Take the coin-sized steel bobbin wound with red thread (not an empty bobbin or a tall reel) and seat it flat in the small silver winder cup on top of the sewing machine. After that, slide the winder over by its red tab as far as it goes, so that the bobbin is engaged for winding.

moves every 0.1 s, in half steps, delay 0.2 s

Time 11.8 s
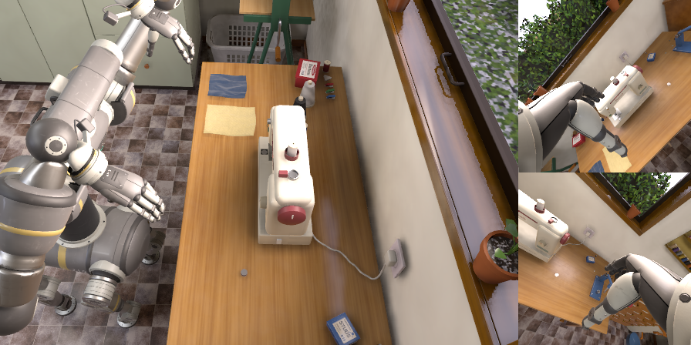C553 R450668353500600500598500482080t513490603i518589604m503590605r489590602l476588586e400679306 L454658452500600500402500518081t513510603i518411604m503411605r489410602l476412586e443658522

hold
Lm500501500
Li498500500m500516499r500509501l500502501
Li497500500m500537488r500536496l502520506
Li496500500m501548468r502554473l505545497
Li497500500m502537463r502546457l506552474
Li498500500m502517472r502522461l504535460
Lr501504479
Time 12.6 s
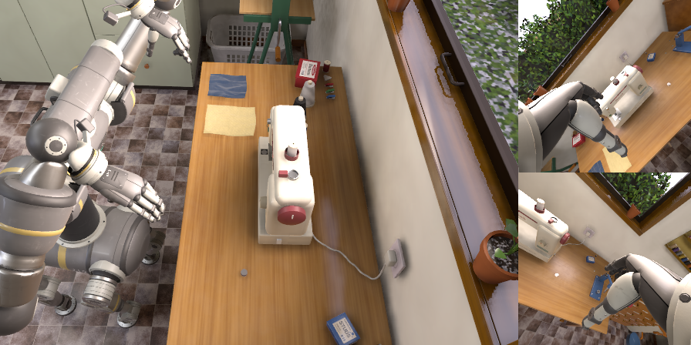C553 R450668353500600500598500482080t513490603i518589604m503590605r489590602l476588586e400679306 L454658452500600500402500518065t513510603i514411604m504454586r490456589l479444590e443658522

Lm500502494
Lm500500496r500499496l500499495
L504510494500502500500t500497501i500504501
L509524483500504500500t500493501i500507501
L520544470500506500500t500490501i500510501r500500499
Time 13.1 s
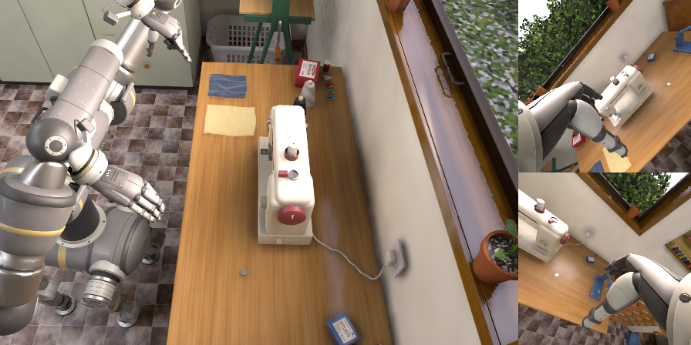C553 R450668353500600500598500482080t513490603i518589604m503590605r489590602l476588586e400679306 L454659452500600500402500518060t513511603i513411604m505464564r492466557l482467551e443658522

L529564456500510500500t500489500i500510500
L532578445500512500500t500489500i500510500
L534584441500514500500t500489500i500510500
L536584441500514500500t500489500i500511500e537526481
L536584441500514500500t500495500i500506500
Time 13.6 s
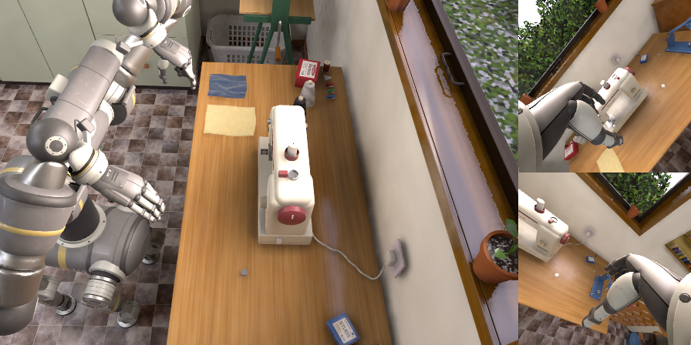C553 R450668353500600500598500482080t513490603i518589604m503590605r489590602l476588586e400679306 L461674442500600500403500525039t513496604i513426605m505463563r492466556l482467550e449663520

L534584441500514500500t500497500i500505500
L536586441500514500500t500497500
L538586441498512500500
L536586441498514500500t499500500e537536465
L534584441500514500500t500493499i500508499m500500499r500500499l500500499
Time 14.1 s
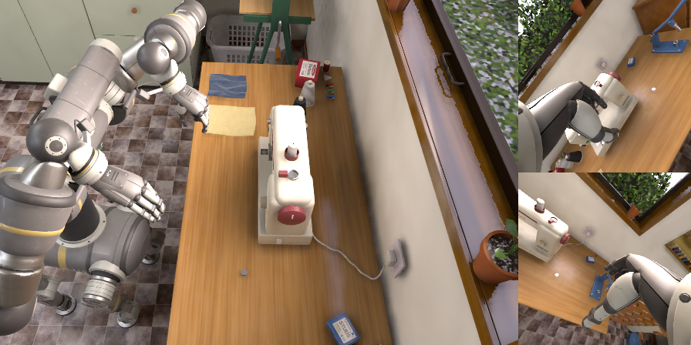C553 R450668353500600500598500482080t513490603i518589604m503590605r489590602l476588586e400679305 L470696426500600500407500538026t513488604i513436605m505463563r492466556l482467550e460671512

L536584441500512498500t500499500i500501500l501500500
L536586441498512498500t500494500i500504500
L536586441498514500500t500501500i499496500l500500501
L536584441500514500500t500501500m500500501e529546458
L536584441500514500500e525542456
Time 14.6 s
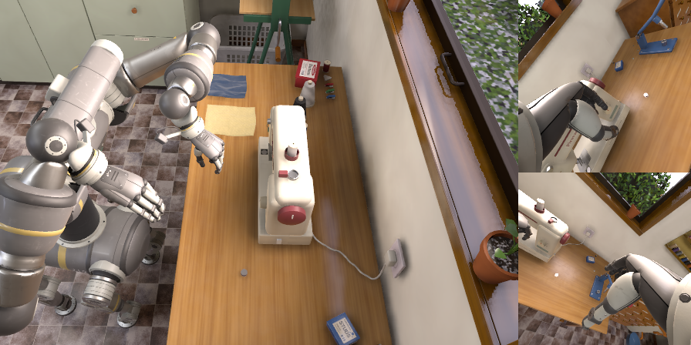C553 R450668353500600500598500482080t513490603i518589604m503590605r489590602l476588586e400679306 L480719410500600500413500549019t513483604i513439605m505463562r492466555l483467550e470682502

L536584441500514500500e523546456
L536586443500514500500e521552454
L536586441498512498500e517552453
L536586441498512498500e512552451
L536584441500514500500e510552449
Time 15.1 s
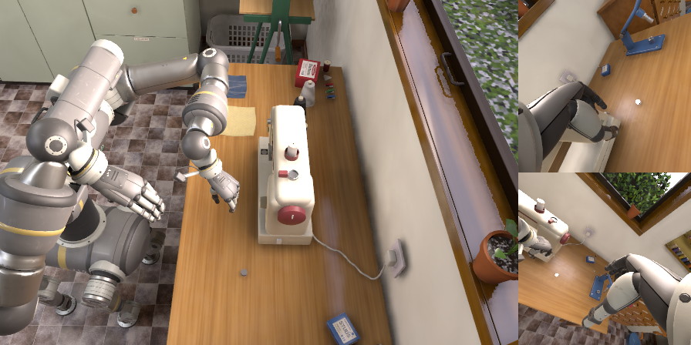C553 R450668353500600500598500482080t513490603i518589604m503590605r489590602l476588586e401679306 L489742394499600500420499560022t513484604i512436605m505463563r492466555l482467550e477694489

L536586443500514500500e508554447
L534588445500512500500e504556448
L532590447498510498500e500556448
L527588454498508498500e496554450
L523588460e493554454
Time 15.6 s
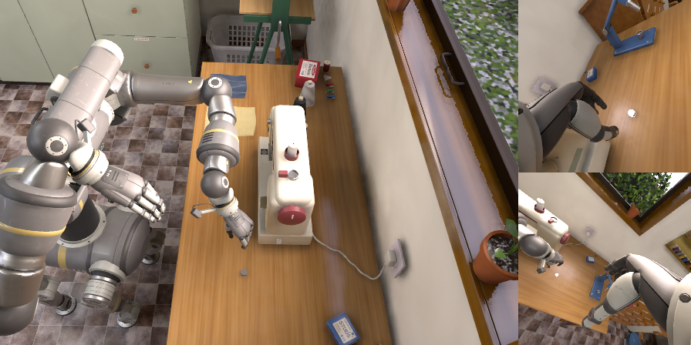C553 R450668353500600500598500482080t513490603i518589604m503590605r489590602l476588586e400679306 L499765379499600501427499568022t513485604i512436605m505463563r492466555l482467550e479709476

L520572470500502500500e493544462
L513552481
L505528492
L500510496
L500502500
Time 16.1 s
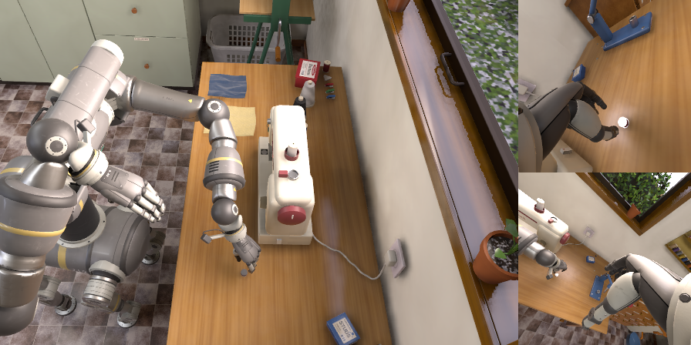C553 R450668352500600500598500482080t513490603i518589604m503590605r489590602l476588586e400679306 L504784371500600500429500571022t513485604i512436605m505463563r492466555l482467550e478721465

hold
hold
hold
hold
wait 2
L500512498
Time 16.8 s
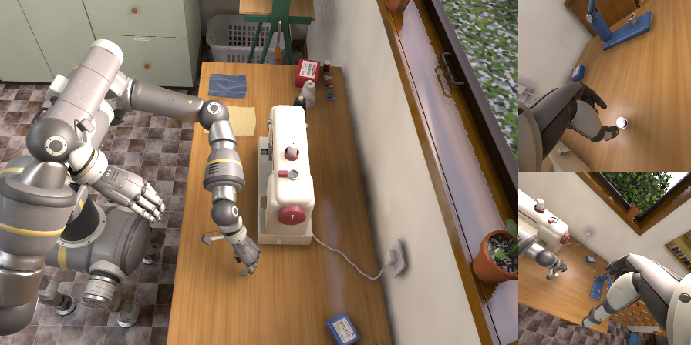C553 R450668353500600500598500482080t513490603i518589604m503590605r489590602l476588586e400679306 L504784371500600500429500571022t513485604i512436605m505463563r492466555l482467550e478722464

L500526498
L498538498
L498538498
L500534498
L500526500
L498522500
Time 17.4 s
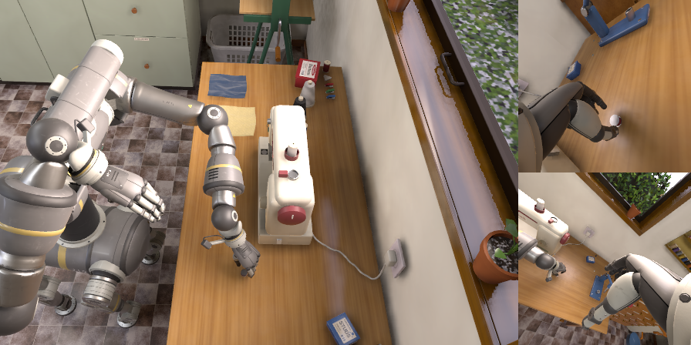C553 R450668353500600500598500482080t513490603i518589604m503590605r489590602l476588586e400679306 L504791370500600500429500571022t513485604i512436605m505463563r492466555l482467550e477726463

L500516500e498502496
hold
L500502500
hold
hold
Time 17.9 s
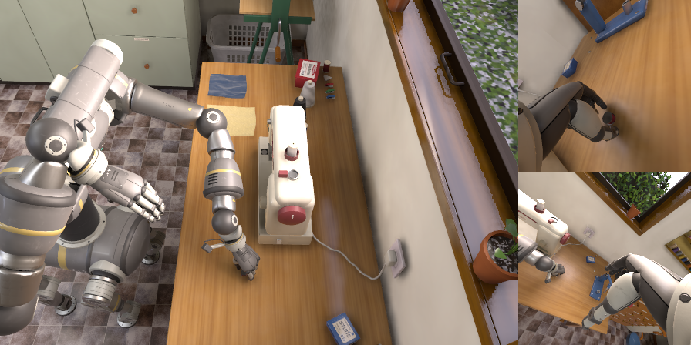C553 R450668353500600500598500482080t513490603i518589604m503590605r489590602l476588586e400679306 L504796370500600500429500571023t513485604i512436605m505463563r492466555l482467550e476728462

L500498500t500497500i500502500
L502494500t500495500i500504500
L502494500
Lt500496500i500504500
L500498500t500496500i500504500
hold
